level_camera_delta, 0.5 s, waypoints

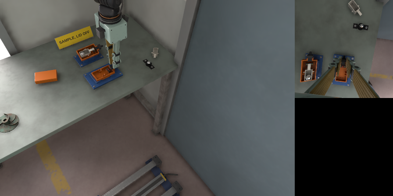R -115 774 768, 0 100 0, 59 0 -81, 20. Camera 835, 5 81 59, 100 -6 0

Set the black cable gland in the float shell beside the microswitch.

R500508500500500500480
